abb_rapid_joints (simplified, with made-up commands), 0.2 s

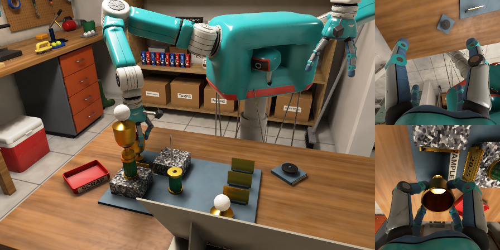R joints 82 124 -111 121 95 -61 86, 231 -566 97, -1 -1 -100, 21 -98 1, 53, tips 0 -31 122, 32 0 122, 0 35 123, -34 0 122. L joints 115 26 -73 75 -65 98 -14, 418 -19 348, 0 0 -100, 0 -100 0, 126, tips 0 73 123, 73 0 123, 0 -73 123, -73 0 123. Torso joints 478. Camera 1047 -614 586, -84 23 -48, 28 96 -2
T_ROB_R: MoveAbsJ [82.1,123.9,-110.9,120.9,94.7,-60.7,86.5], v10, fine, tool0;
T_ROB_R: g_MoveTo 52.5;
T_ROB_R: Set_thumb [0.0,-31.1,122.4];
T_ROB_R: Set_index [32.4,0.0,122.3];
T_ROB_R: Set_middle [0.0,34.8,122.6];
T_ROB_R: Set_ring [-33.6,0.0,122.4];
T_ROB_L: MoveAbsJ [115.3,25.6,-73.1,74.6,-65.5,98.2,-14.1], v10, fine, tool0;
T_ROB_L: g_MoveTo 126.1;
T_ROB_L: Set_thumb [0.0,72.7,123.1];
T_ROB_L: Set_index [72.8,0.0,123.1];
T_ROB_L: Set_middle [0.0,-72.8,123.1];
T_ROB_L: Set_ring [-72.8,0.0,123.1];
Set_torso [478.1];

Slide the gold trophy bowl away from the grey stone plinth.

T_ROB_R: g_MoveTo 37.9;
T_ROB_R: Set_thumb [0.0,-25.1,120.4];
T_ROB_R: Set_index [23.4,0.0,120.3];
T_ROB_R: Set_middle [0.0,24.8,120.6];
T_ROB_R: Set_ring [-24.6,0.0,120.4];
